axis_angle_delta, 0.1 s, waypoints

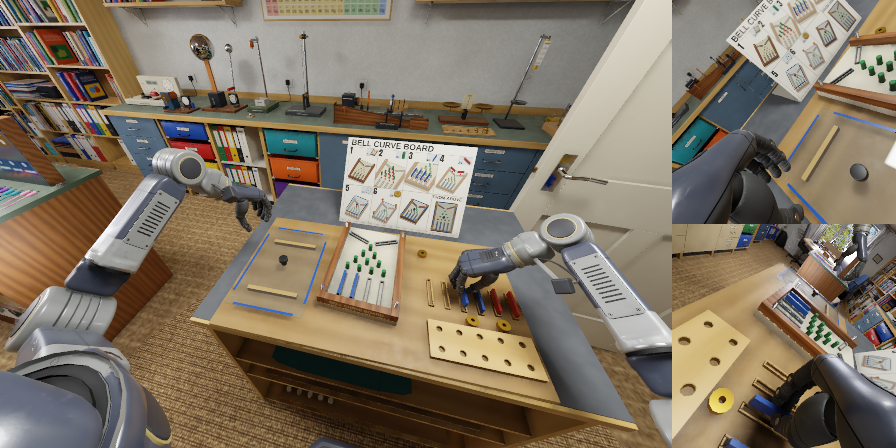R 518 -230 52, 0 4 -100, 1 100 4, 1, tips 15 38 124, 24 53 126, 7 54 125, -10 40 62, -21 39 56. L 551 333 151, 0 0 -100, -91 42 0, 39, tips 15 -20 124, 21 -74 125, 4 -74 125, -12 -74 122, -28 -76 109. Base. Camera 117 18 564, 74 16 -65, 21 -98 0

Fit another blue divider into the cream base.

right position: -0.7 3.6 1.8; rotation: -0.03 0.35 0.93 0.2; gripper: 0.0; thumb: 0.2 1.6 -0.6; index: -0.2 -0.8 -0.3; middle: -0.1 -0.6 -0.3; ring: 0.0 0.0 -0.3; little: 0.0 0.0 0.0
left position: 0.0 0.0 0.0; rotation: 0.11 -0.45 0.88 0.3; gripper: 4.0; thumb: 0.0 0.0 0.0; index: 0.0 0.0 0.0; middle: 0.0 0.0 0.0; ring: 0.0 0.0 0.0; little: 0.0 -0.1 0.0
base: 0.0 0.0 0.0
